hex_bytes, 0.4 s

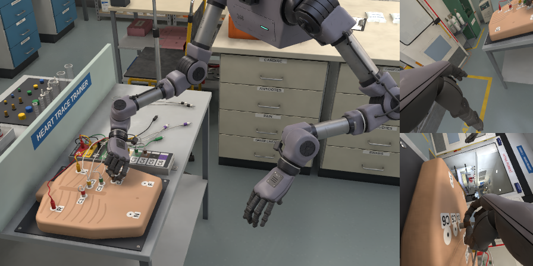R -303 977 1174, -40 72 -56, 53 -32 -79, 0, tips 9 39 107, 22 57 111, 5 45 62, -12 43 55, -28 40 50. L 178 904 948, 0 100 0, 83 0 56, 96, tips 15 12 123, 26 -105 124, 5 -106 125, -16 -106 122, -40 -102 103. Base. Camera 1044, 0 56 83, 100 1 0

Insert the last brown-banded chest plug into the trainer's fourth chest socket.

7FF8067FD800800800F2C7D96E287382694F88D8007ED86F7FF7D985180C7DF862800800800800800800000800800800800800800800800800800800800800800800800800800
